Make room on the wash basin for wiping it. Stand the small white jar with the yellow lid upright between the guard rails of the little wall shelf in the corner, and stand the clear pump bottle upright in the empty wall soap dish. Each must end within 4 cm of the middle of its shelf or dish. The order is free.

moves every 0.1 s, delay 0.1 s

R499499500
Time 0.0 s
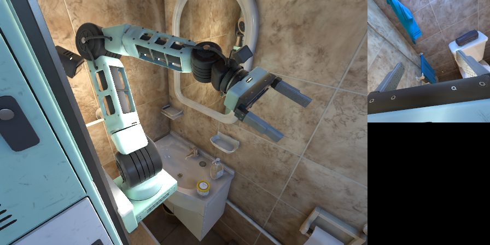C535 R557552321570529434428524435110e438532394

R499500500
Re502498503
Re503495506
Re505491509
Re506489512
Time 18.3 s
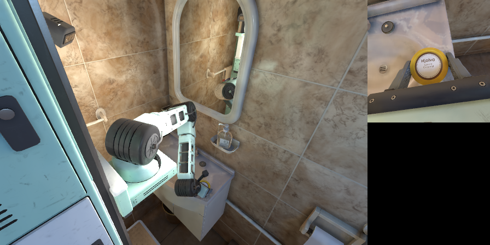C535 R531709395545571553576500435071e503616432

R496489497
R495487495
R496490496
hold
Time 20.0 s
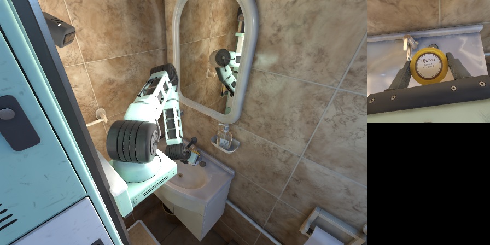C535 R517682427540571558582500443071e480574441

R478461541501496499500e464440483
R478461539501496499500e471441478
R477460538501495500500
R476460538501495500500
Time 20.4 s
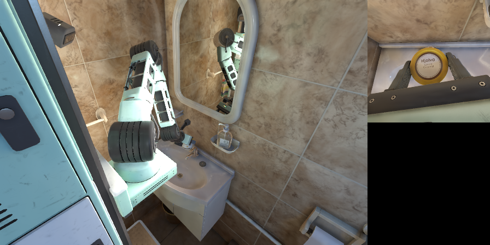C535 R508666444537571560585500448071e464550435

R473461537501495500500e463456469
R471462537501496499500
R469464537501496499500
R469467538500496500500e470474471
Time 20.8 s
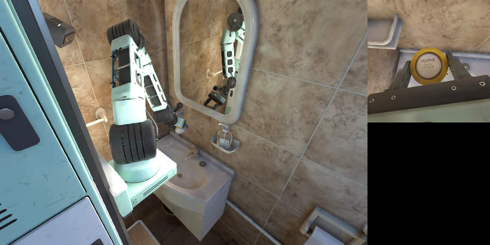C535 R497651460533570563589500454071e450531423

R471471541500496500500
R472476546500497500500e475493484
R480484551e480504495
R486492553
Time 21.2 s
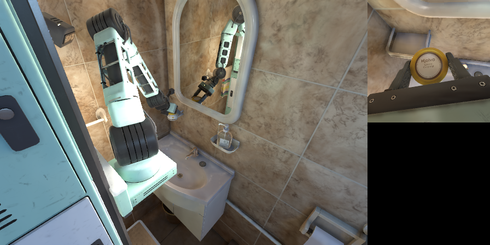C535 R486640478530570564591500458071e440523413

R493500549
R498505542500500500500
R501510533
R501512525
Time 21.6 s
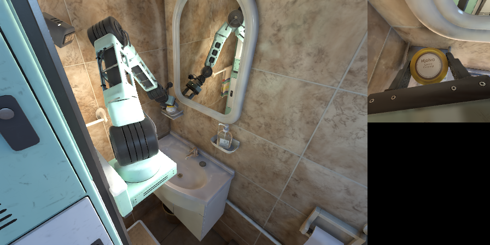C535 R484641497530570564591500458071e437530418

R501514517500501500500
R500514511
R500512505
R500509501
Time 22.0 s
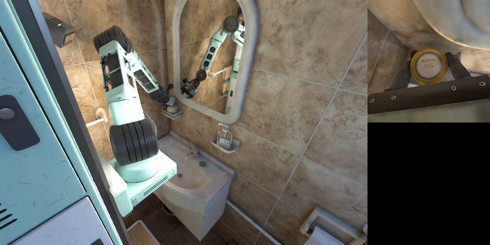C535 R484647504531571564590500457071e437537423

R500505499
hold
hold
R500501499500500500515
hold
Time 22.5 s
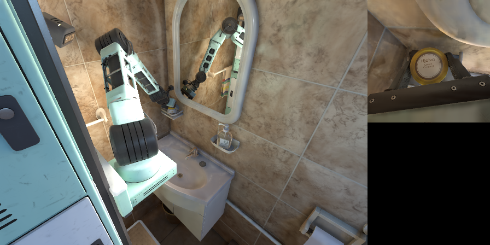C535 R485649504531570564590500457071e437539425

hold
hold
hold
hold
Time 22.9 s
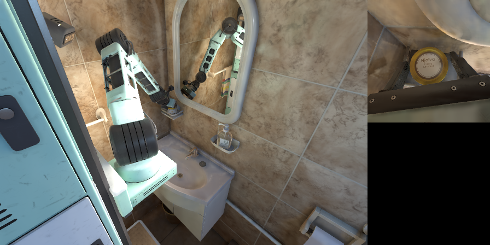C535 R485650504530571564590500457086e437539425

hold
Re507496500
hold
R498496496e506493498
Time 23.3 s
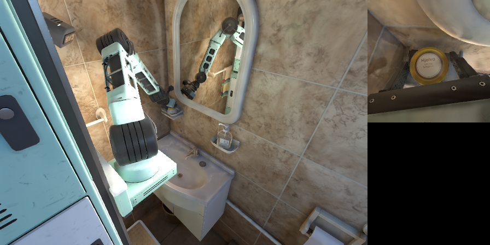C535 R485649504531571564590500457086e438539425

R494491490e497490493
R492484482e488485486
R488479474499500500500e484480478
R485474468e485474472
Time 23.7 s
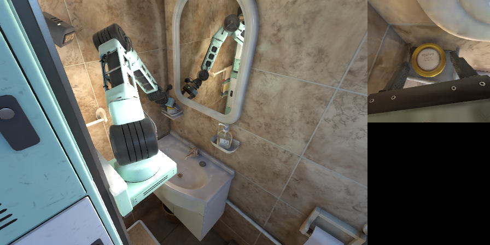C535 R482645499530571564590500457086e437535422

R483471464e490468467
R484472465e495469468
R487478472
R492485481
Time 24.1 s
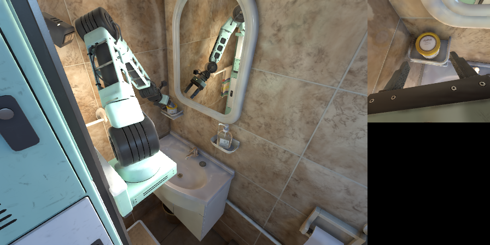C535 R476634486530571564590500457086e433523410

R496493491
hold
hold
hold
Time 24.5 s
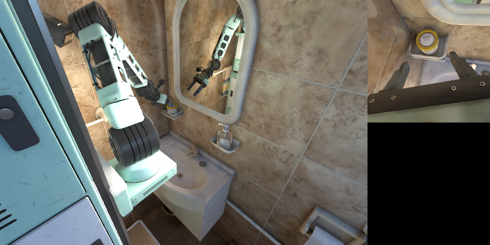C535 R475632482530571563590500457086e432519405

hold
hold
hold
hold
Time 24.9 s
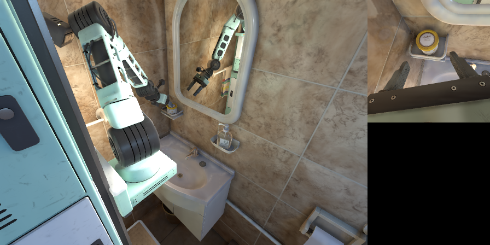C535 R475632483530571563590500457086e432519405

hold
hold
hold
hold
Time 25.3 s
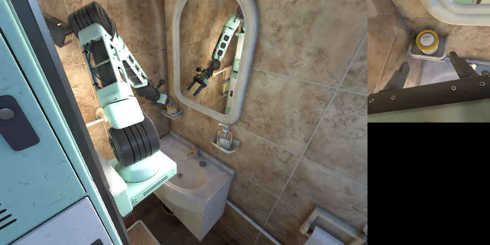C535 R475632483530571563590500457086e432519405

done
